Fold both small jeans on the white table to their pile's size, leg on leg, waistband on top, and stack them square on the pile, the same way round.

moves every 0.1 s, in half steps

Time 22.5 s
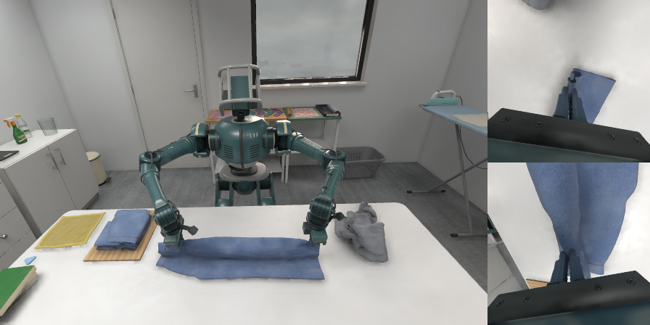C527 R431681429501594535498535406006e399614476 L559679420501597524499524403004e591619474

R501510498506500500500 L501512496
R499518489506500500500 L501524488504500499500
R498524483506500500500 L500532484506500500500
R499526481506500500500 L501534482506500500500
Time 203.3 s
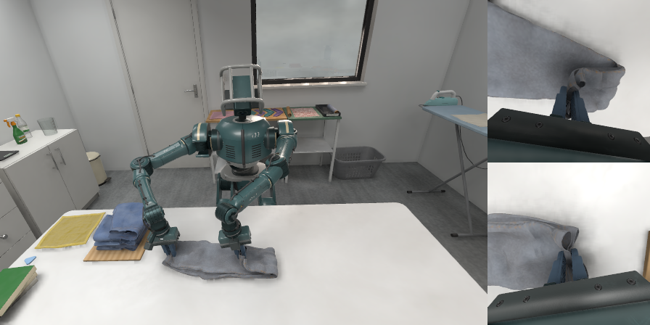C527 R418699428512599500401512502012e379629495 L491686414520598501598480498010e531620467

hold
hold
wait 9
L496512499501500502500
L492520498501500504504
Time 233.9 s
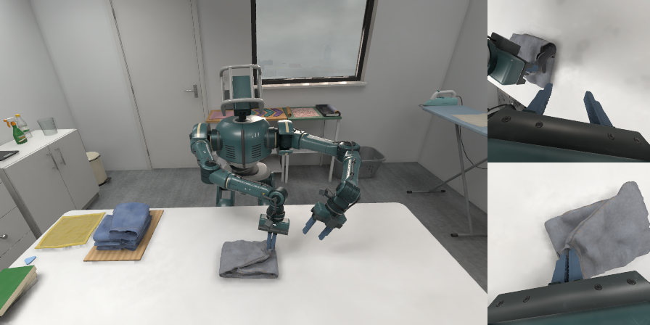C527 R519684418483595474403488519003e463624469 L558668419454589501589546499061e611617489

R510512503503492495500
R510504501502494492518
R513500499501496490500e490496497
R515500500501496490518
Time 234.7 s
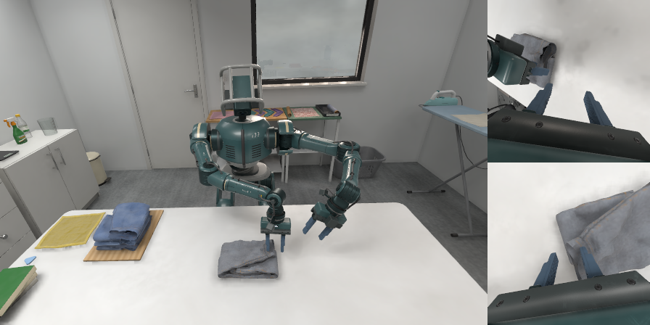C527 R524685418497597476401500512043e461625468 L558668419454589501589546499061e611617489

R521494499503494490500
R515488498503494490505
R508474502503494490500
R495458503504496493504
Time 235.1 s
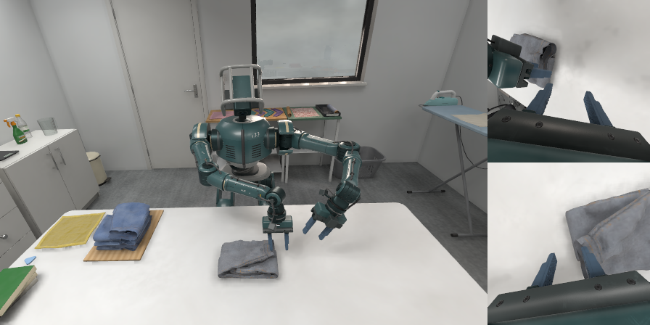C527 R528682418505597478400507507048e459625468 L558668419454589501589546499061e611617489

R487440503503496495500
R479430503503496495503
R474436503504496493500
R472452503506496493500e461476491
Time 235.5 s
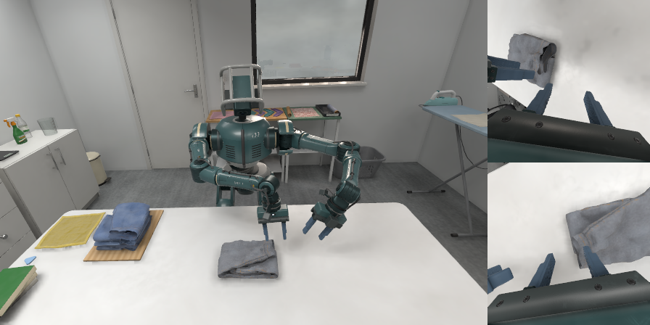C527 R524670419510598481401511505055e452620466 L558668420454589501589546499061e611617489

R470476504506496493500
R466492503506498493504
R460500504506498491500
R454500502505498491500
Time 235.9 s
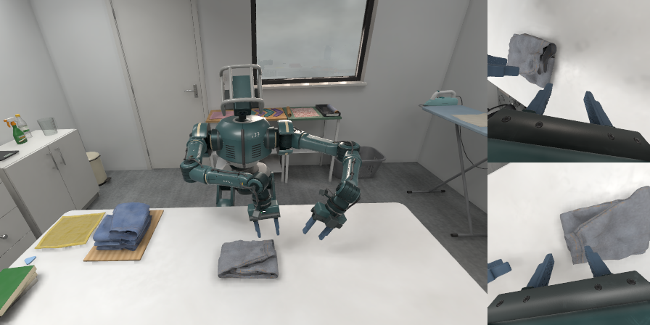C527 R517666420516598486401516503059e443619465 L558668419454589501589546499061e611617489

R449500503505498491500
R443502505506498491504
R436502506506498491500
R432500505506498491500e428510512
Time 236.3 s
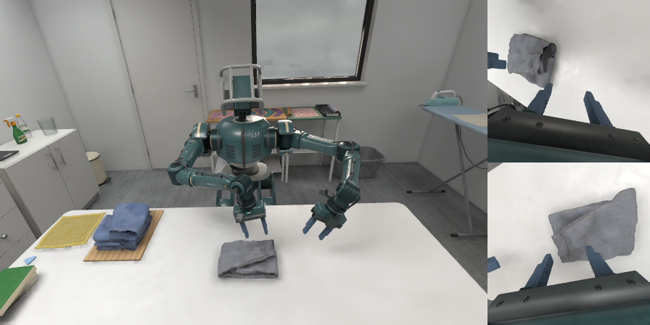C527 R505667421523597489403523502063e429622466 L558668419454589501589546499061e611617489

R427502503506498491500e427508516
R422502504505498491503e427506518
R416502504505498491500
R412502503506498491500
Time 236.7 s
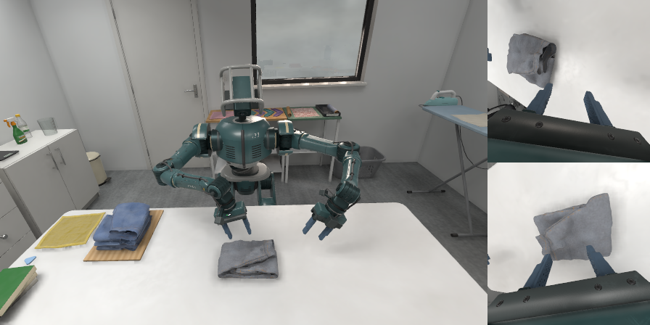C527 R489667421529595493404529502066e413624470 L558669420454589501589546499061e611617489

R408502504506496491500
R403506505506496491504
R398506503505498491500
R401506504504498493500e437506543
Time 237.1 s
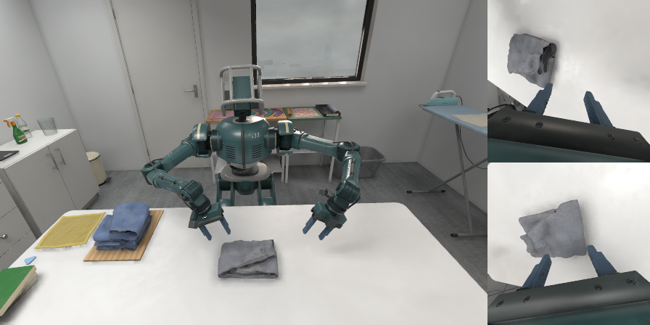C527 R469668422536593498407536501070e398627478 L558668419454589501589546499061e611617489

R437504504503498497500e462496527
R477502502502500499500e487496509
Re500502500
R500500500
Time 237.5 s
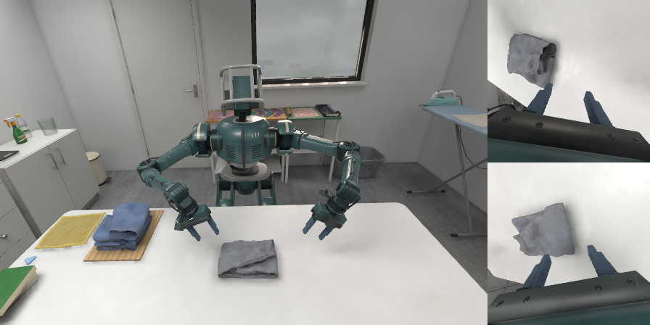C527 R461668423538593500407538501070e393627481 L558668420454589501589546499061e611617489

R502502501 L494500500500500500503
R509510498499500496500 L466510501499500502500
R517522498501500490503 L437522502501500504503
R519528499499500487500 L425528502500500506500e480510480
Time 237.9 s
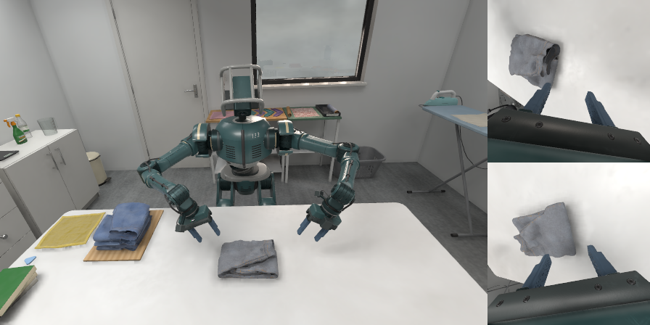C527 R462671423540591500409540501073e393629481 L551670420452588502588548500067e610618487

R519526499499500487500 L424528504500500506503e479510480
R519524499499500487500 L432528505500500506500e479512480
R519526499499500487500 L437528504500500508503e480518482
R517528498499500487500 L446528502500500508500e485516488
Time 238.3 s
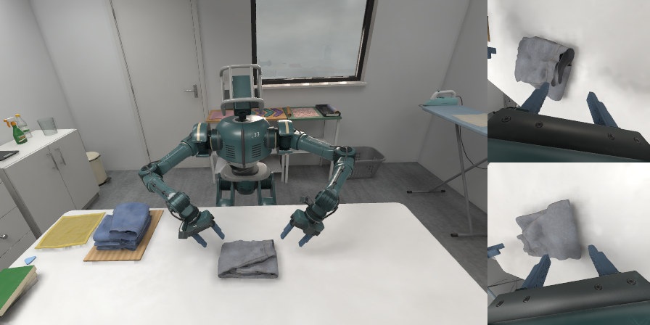C527 R466676423549587500413549501073e393633482 L537677421448585502586552500073e605621483

R517526498499500487503 L452524502498500508503
R516528500501500488500 L458526501500500506500
R516524500501500488500 L466526501500500506500
R515526500 L475528501
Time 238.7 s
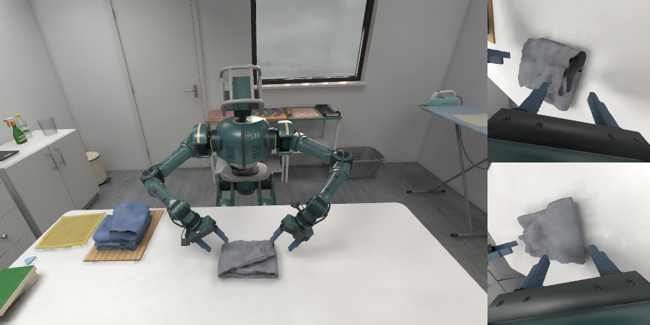C527 R470682422556583500417556501076e394638483 L528682421444583502583556499076e602624481

R513526499 L482528499
R513528499 L485528500
R513528499 L485526500
R512528501 L487526501
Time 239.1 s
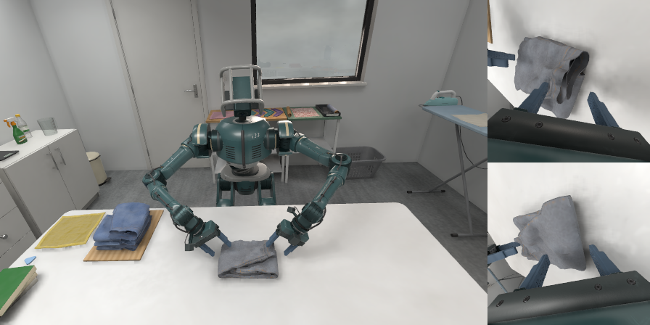C527 R472688422557582500418557501076e396641483 L524688421443582502582557499076e600627479

R512526501 L490526499
R511526499e508506500 L492528500
R511524499e508506500 L496526501
R506516500e504504501 L498516501
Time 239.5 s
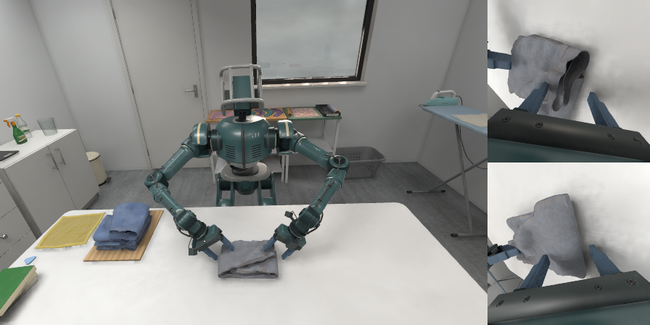C527 R475693422557582500418557501076e398643482 L522693421443582502582557499076e598630479

Re499502502
L500502500
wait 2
R502502499500502500494 L496504501500500500494
R506504500 L492506500
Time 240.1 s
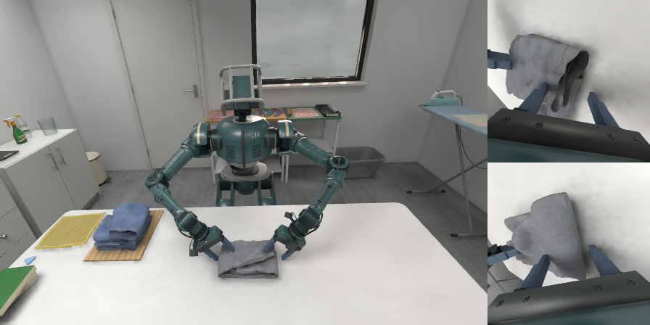C527 R475694422557582500418557501076e398643482 L522694421444583502583556499075e598630479

R510506501 L489506501500500500494
R510504501499500498494 L490506499499500502494
R511506499 L487506501
R509504498500498500494 L490506499500500500494
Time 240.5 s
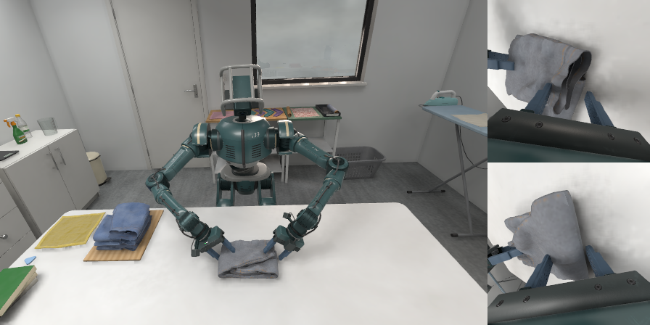C527 R477694422557582499418557501064e399644482 L521694421444583501583556500064e597630478

R511506499 L487508501
R511504499500500500494 L492506500499500502494
R509506498 L488508499
R508506500500500500494 L490506499499500502494
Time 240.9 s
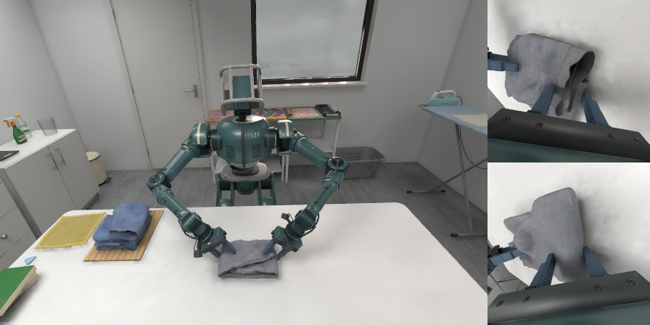C527 R479695422557582499418557501052e400645481 L519695421444583501583556500052e596631478

R508506500 L486508498
R508504500500500500494 L490506499500500500494
R511506499 L486508498
R511506499501500498494 L488506499499500502494
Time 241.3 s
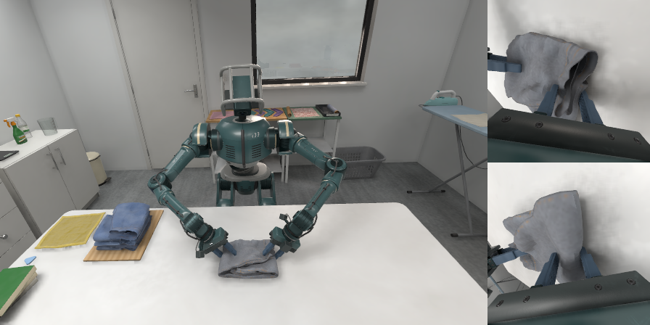C527 R480696422557582499418557501040e401645481 L517696421444583502583556500040e595631477

R511506499 L488508499
R506504500500500500494 L492506500499500502494
R504506499500500500500
R502504501500500500494 L498504499500500500494
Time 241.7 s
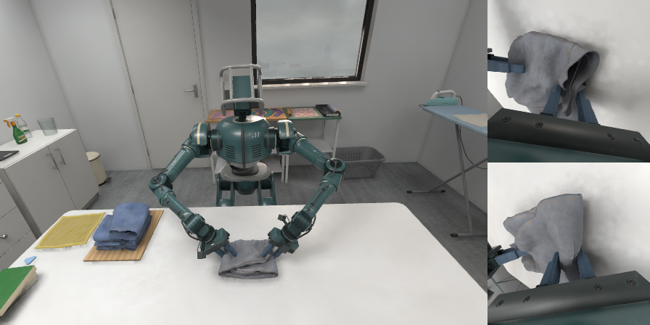C527 R482697422557582499418557501028e402646480 L516697421444583501583556500029e594632476

hold
R500502500500500500494 L500504500500500500494
hold
R500502500501500498494 L500504500500500500494
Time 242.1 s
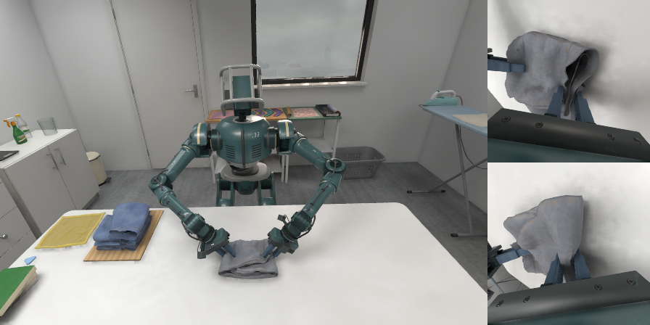C527 R482697422557582499418557501019e402646481 L516697421444583501583556499020e594632476

hold
R500504500500500500494 L502506501502500501494
hold
hold
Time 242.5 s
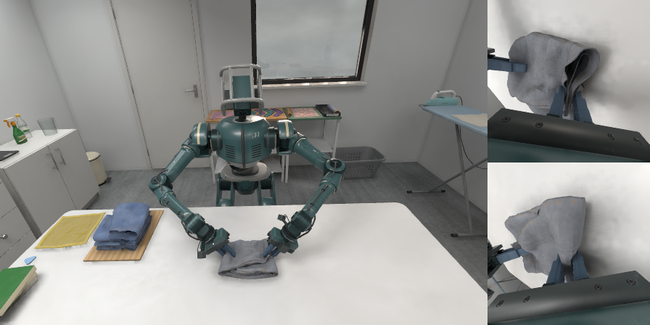C527 R482697422558582499418558501014e402646481 L515696421443582501582557500016e594632476

hold
R498504499502500501495 L504508501501500498494
hold
R498506499502500501504
hold
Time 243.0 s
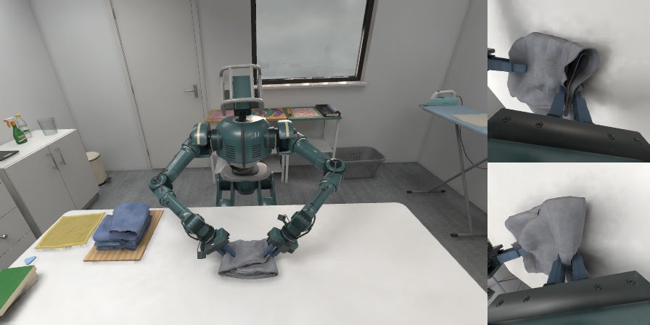C527 R482697422558582500418558501013e402646481 L515696421443582501582557499016e594632476

hold
R498504499499500502500
hold
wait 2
R499492502 L504496501
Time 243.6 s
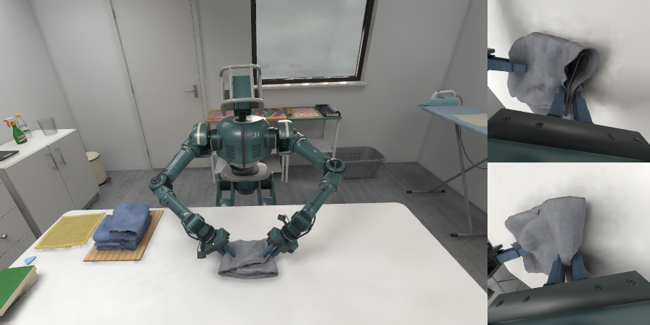C527 R482697422558582499418558501013e402646481 L515696421443582501582557499016e594632476

R501480504 L503484503
R501472504502502501504 L503474505
R501468504 L501468504500502500504
R501466504500502500504 L501466502
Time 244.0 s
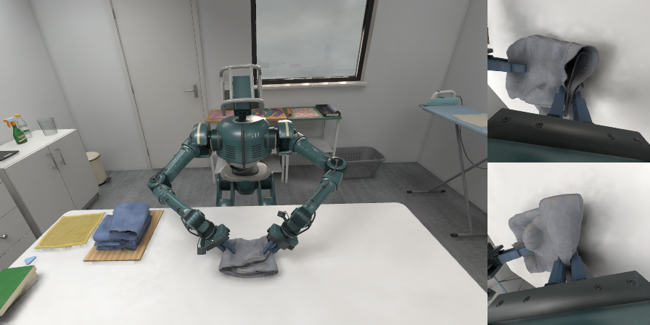C527 R482692423557582500418557502010e401644480 L515692422443582502582557499015e595630477

R501468504 L501466502e508478502
R501468504 L501466502e508476502
R499468504 L501468502
R499468504 L501468502500502500500
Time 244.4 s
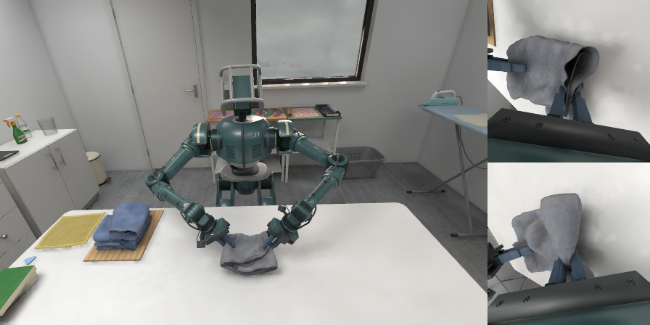C527 R483685424557582499418557502010e400641480 L515685423443582502582557499015e596626477

R499470504e492480498 L501470504
R499480502 L501480502
R499492502
hold
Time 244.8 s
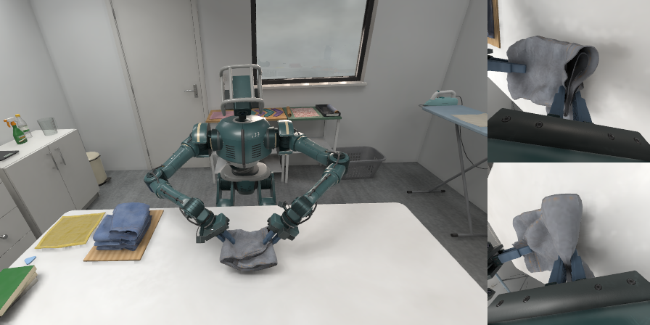C527 R483681425558582499418558502010e399638480 L515681423444583503582556498015e597624477

hold
hold
hold
hold
L500498500
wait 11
R510490515500510500500 L509490505500510500500
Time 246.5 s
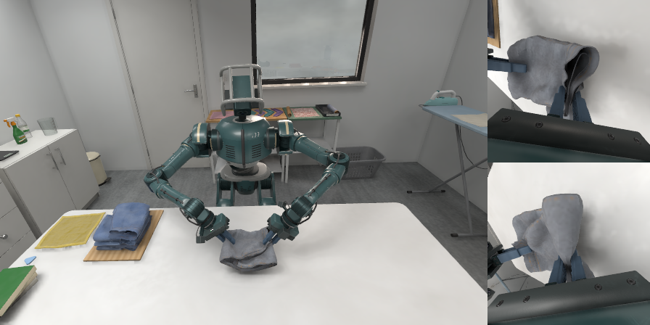C527 R483681425558582499418558502010e399639480 L515681423444583503582556498015e597624477

R521480530500520500500 L521480508500518500500
R525474538499524502500 L525472509499524502500
R526472536499524502500 L524474511499524502500
R526474534502524501500 L523476508500524500500
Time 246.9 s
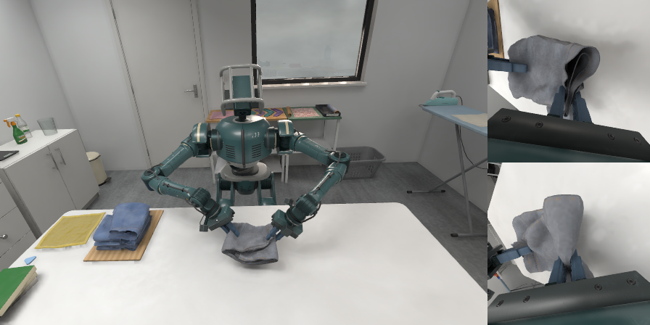C527 R488676431556582489419557515010e396636482 L519677425444582511581557486015e598623477

R527476536502524501500 L523474508500524500500
R527476536500524500500 L522474510500524500500
R527474536500524500500 L522474510500524500500
R527474536502524501500 L520474510500524500500
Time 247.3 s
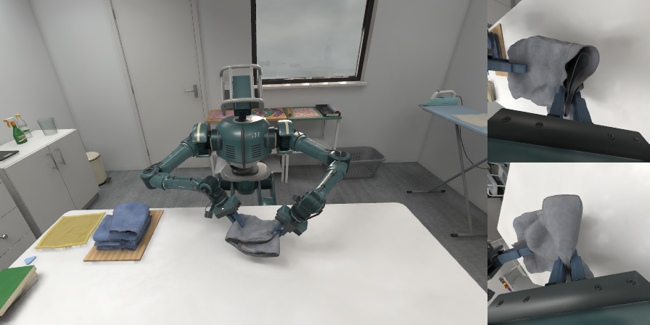C527 R493671439554582480423557528010e395634481 L524672427447582520578557473015e597622477

R530476535502524501500 L520476510500524500500
R530476535502524501500 L520476510500524500500
R530476535500522500500 L520474510500524500500e493482494
R529478537500524500500 L518474511500524500500
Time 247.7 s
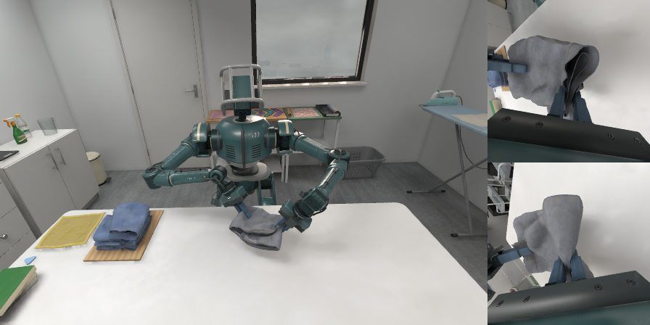C527 R500666446550582471429558541010e399633478 L528667429451582530572557460015e596620476

R530476535502524501500 L518474511500524500500
R532476536501524502500 L518476511500524500500
R532476534501524502500 L518474511500524500500
R532476534502524501500 L518476511500524500500
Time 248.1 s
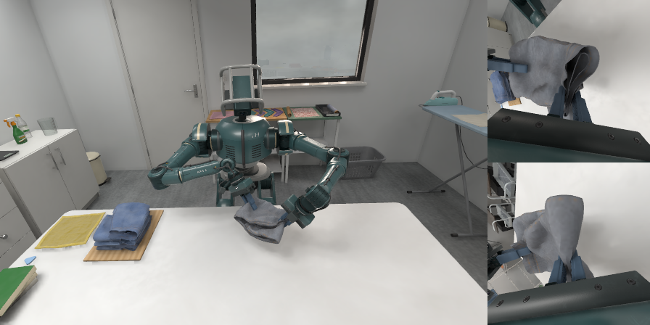C527 R507661453544582463437557552010e408630473 L531661432456582538564558449015e595617475

R532476534502524501504 L516476510498524499500
R534476534500524500500 L515476512498526499500
R531478531500522500500 L515476512499524502500
R519486522502514501500 L511484507500514500500
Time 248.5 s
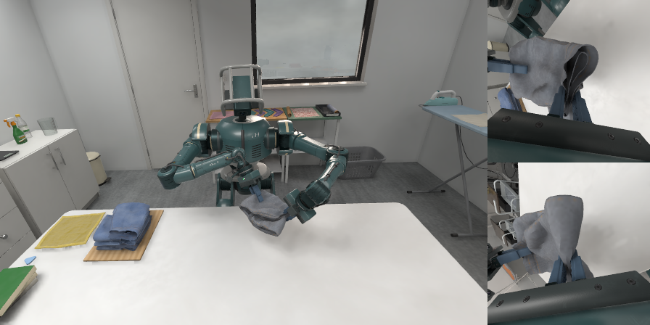C527 R514657460538582456447558562010e421627468 L535657434463582545554558439015e594615475

R506494508 L504494501500506500500
hold
hold
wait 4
B500499499
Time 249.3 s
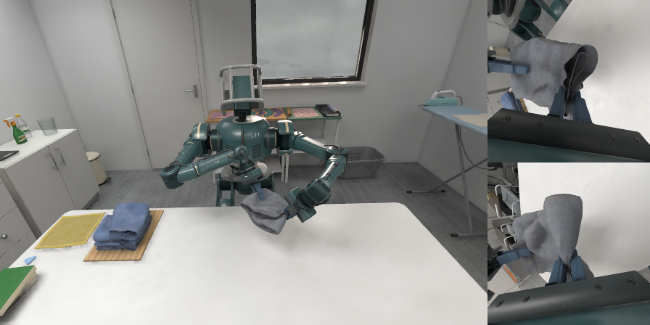C527 R515656460537582456448558563010e423626467 L535656435464581546552558438015e593615474

B501496496
B502492491
B503488486
B504484482
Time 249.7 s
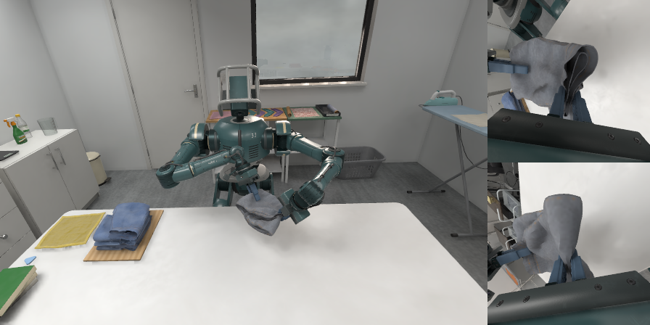C527 R508656459535582455450558565010e418626468 L528656433466581547550558436015e588615472

B504481479
B505478475
B505475471
B506471468
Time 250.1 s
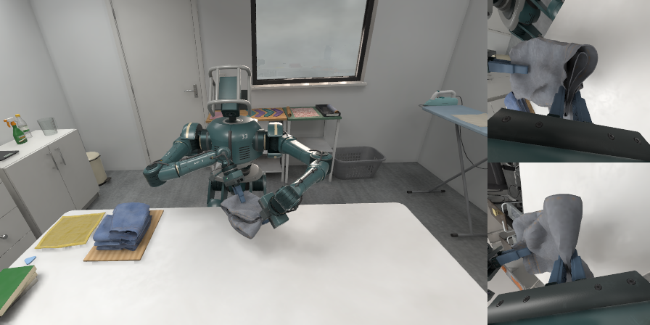C527 R491656457532582452455557569009e403626473 L509656429469581549545558432015e573615464

B507469465
B507466463
B507465460
B508463458
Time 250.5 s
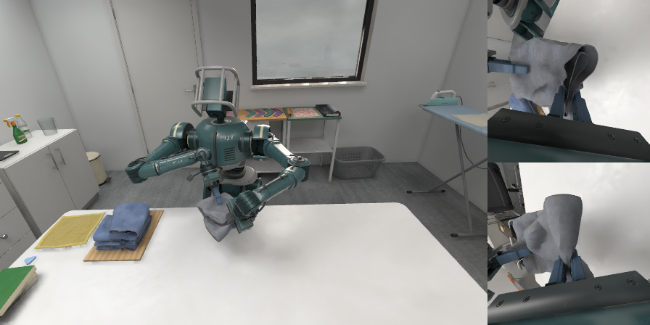C527 R466656455526582449463558573009e381626481 L480656426475581552537558428015e549615454

B508461456
B508460455
B508459455
B508459454
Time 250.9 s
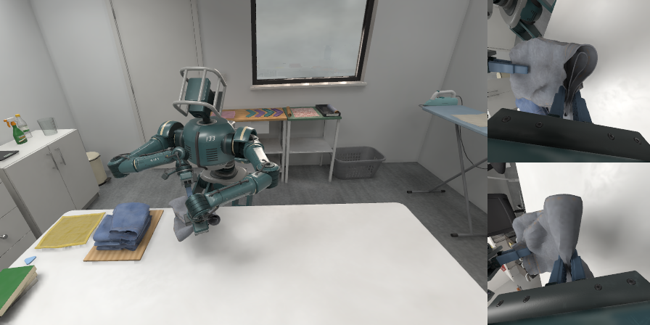C527 R437656457519582446473558577009e356626494 L447656426482581555528558424015e519615445

B508459454
B508460455
B508461456
B508462457
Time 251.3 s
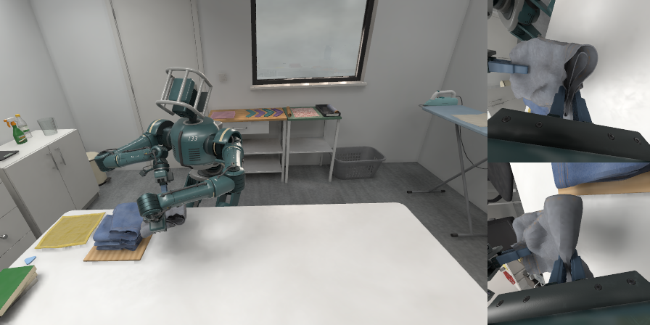C527 R407656463512582444483558580009e332626510 L414656431489581557518558421015e487615440

B508463458
B508465460
B507467463
B506469466
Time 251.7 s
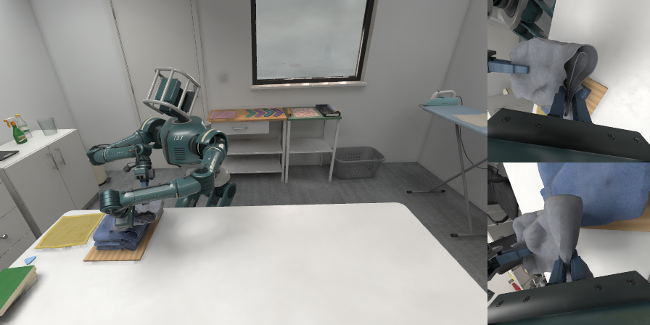C527 R383656471506582443493558581009e313626527 L385656439496581558508558419015e459615439

B506472469
B506475472
B505479475
B504482479
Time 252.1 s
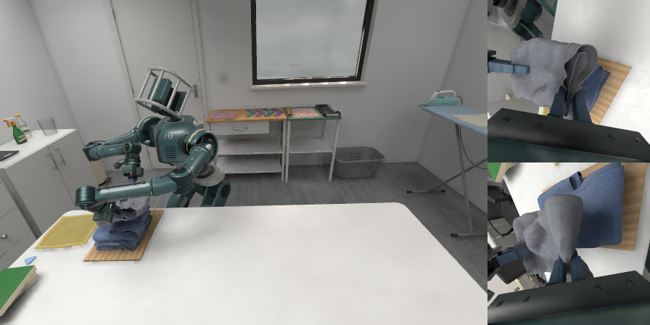C527 R367656479501582442499558582009e300626540 L366656446501581558502558419015e439615441

R501500502 B503486483
B503489488
B502493492
hold
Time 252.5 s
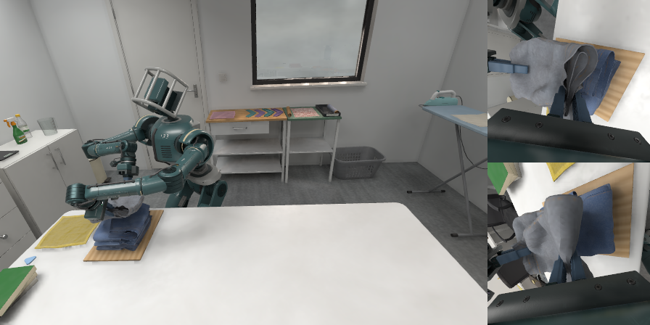C527 R360656482499582442502558582009e295626547 L359656449503581558499558419015e429615442

hold
hold
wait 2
R500500500500500500500 L500500500500500500500
hold
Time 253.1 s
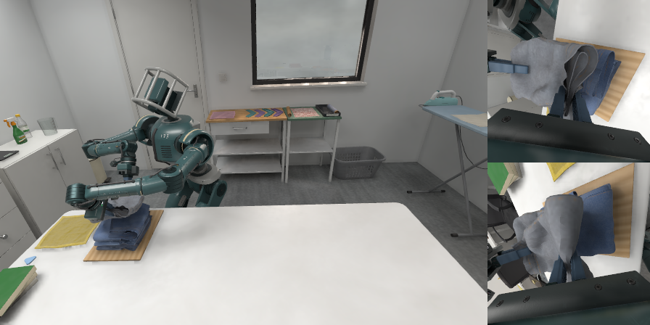C527 R361656482499582442501558582009e295626547 L359656449502581558499558419015e429615442

hold
R499500502
hold
R498508501 L498510499
R497522503 L498522499
R495530503 L496530499
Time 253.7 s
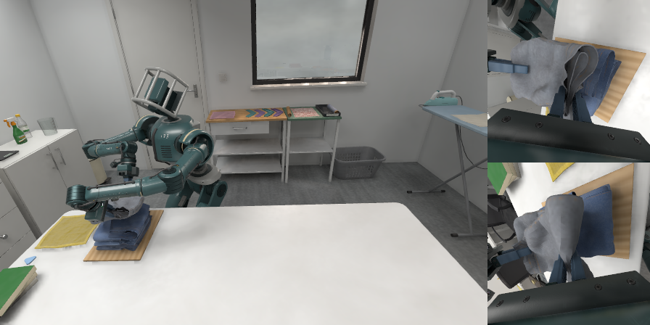C527 R360658482499582442501558582009e295628548 L359658449503581558500558419015e429616442

R496530501 L496528501
R495530503500498500500 L496526501
R495528503 L498526499
R498526501 L498524499500498500500
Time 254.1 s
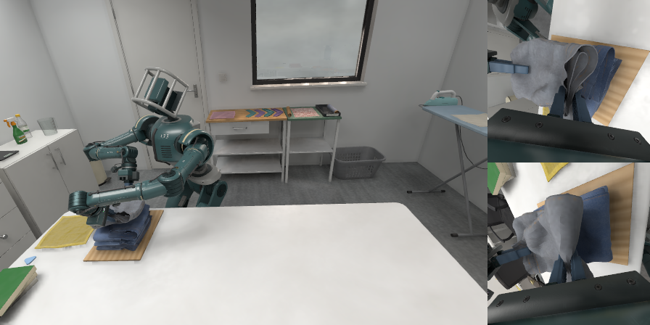C527 R359664482500582442500558582009e294631550 L358664450502581558500558419015e428619442

R499522502 L499522498
R499520502 L499520498
R499520502 L499518498
R499520502 L500516500
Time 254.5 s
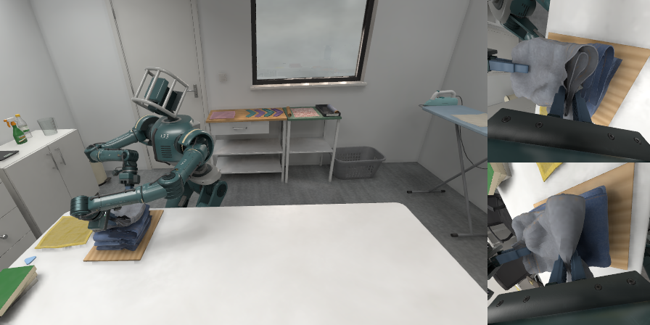C527 R359669482500581442500558581009e294634551 L358668449502581559501559419015e428621442

R499516502 L501514498
R499516502 L501514498
R499516502 L501514498
R501516502 L501512498
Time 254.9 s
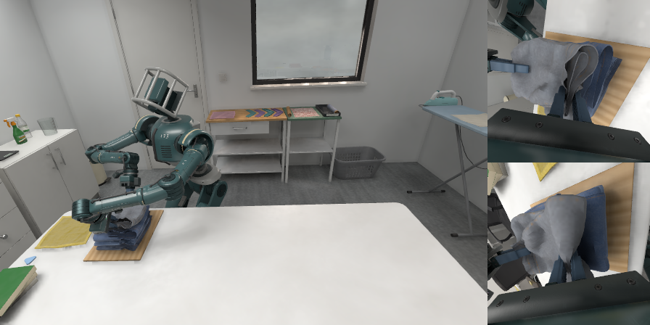C527 R359672482500581442500558581009e294636551 L358672450502581559501559419015e428623442

R502512501 L501510498
R502512501 L501510498
R501510502 L501510498
R501506502
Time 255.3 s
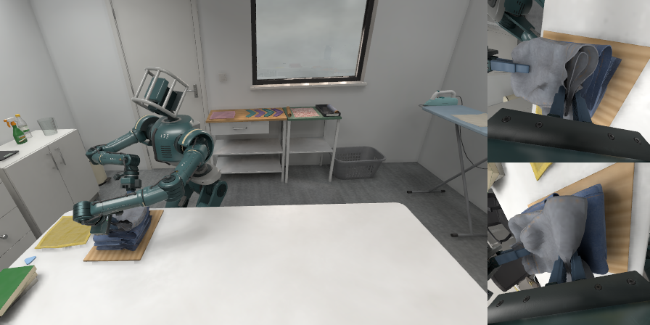C527 R359675482500581442500558581009e294637552 L358674449502581559501559419015e428624442

hold
hold
R501498498502500499510 L499496502499500502510
R501494496 L501492504499500502508
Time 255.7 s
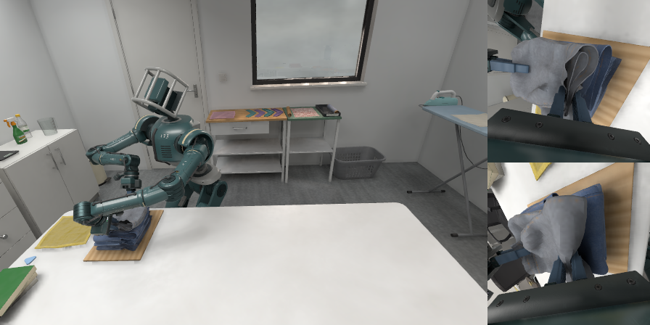C527 R359675482500582442501558582017e294638552 L358674449502581558501558419015e428624442

R500490492 L500490506
R500492494500500500509 L500490508500502500517e500490500
R499494498 L499492504e498488499
R499494502500500500510 L498494499500500500518
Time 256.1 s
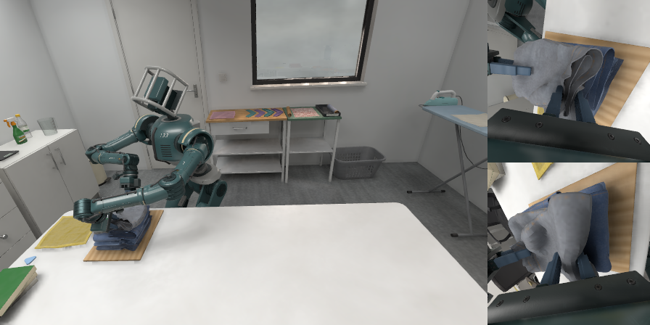C527 R359673481500582443501557582029e294636551 L358672451502581558500558419023e429622442

R500494508 L500496492500500500500
R501490513498500499508 L500492485500500500525
R500494516 L500494484
R500496516500500500510 L499494481500500500514
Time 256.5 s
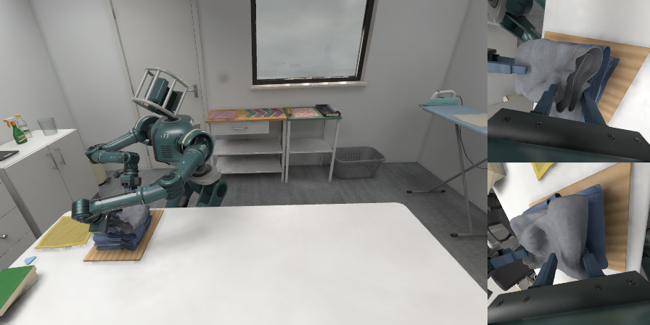C527 R359672484500582442501558582045e293636552 L358671448502581558501558419049e428622442

R499496518 L499496479
R501496521500500500508 L499496479500500500506
R501498521 L499498479
R501498521 L499498479
